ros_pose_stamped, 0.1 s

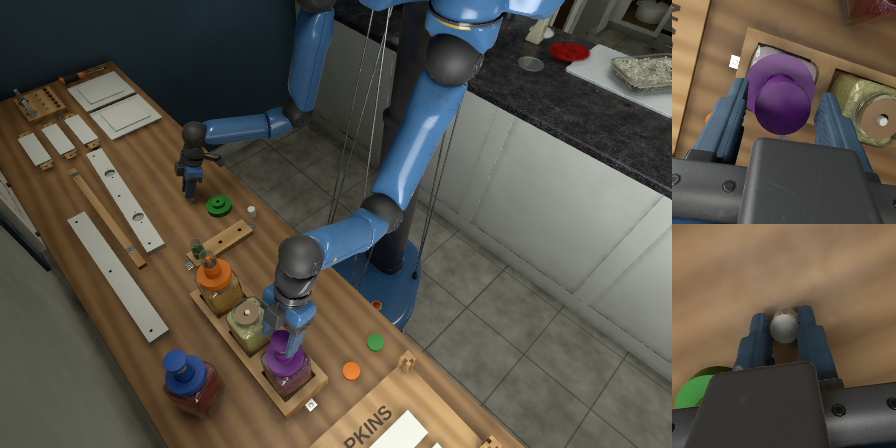R 520 -372 897, 33 -9 -94, -26 -97 0, 23. L 650 321 1113, 34 5 -94, 13 -99 0, 56. Base. Camera 804 640 1913, -43 -45 -78, -74 68 1
right_pose: {position: {x: 0.5198, y: -0.3724, z: 0.8974}, orientation: {x: 0.976, y: -0.129, z: 0.172, w: 0.024}}
right_gripper: {position: 0.0233}
left_pose: {position: {x: 0.6498, y: 0.3207, z: 1.1126}, orientation: {x: -0.982, y: -0.066, z: -0.174, w: 0.012}}
left_gripper: {position: 0.0556}
base: {forward: 0.0000, left: 0.0000, turn_left: 0.000}

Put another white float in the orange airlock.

right_pose: {position: {x: 0.5198, y: -0.3717, z: 0.9040}, orientation: {x: 0.976, y: -0.129, z: 0.172, w: 0.024}}
right_gripper: {position: 0.0206}
left_pose: {position: {x: 0.6487, y: 0.3210, z: 1.1184}, orientation: {x: -0.982, y: -0.066, z: -0.174, w: 0.012}}
